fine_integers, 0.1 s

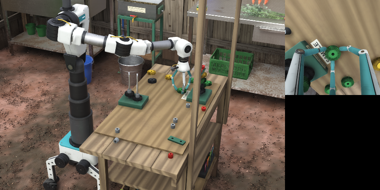R 675 128 28, 0 0 -100, -46 89 0, 52, tips 0 -30 198, 28 17 199, -29 17 199. Base. Camera 1331 -1991 1290, -34 79 -51, 92 40 0
67538,12806,2848,7460,-30478,14,5158,0,-3040,19799,2773,1730,19877,-2870,1726,19884,0,0,0

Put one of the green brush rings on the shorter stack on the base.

66616,11768,6271,7005,-30620,-14,3695,0,-1289,19399,273,83,19078,-271,177,19086,-1,9,0
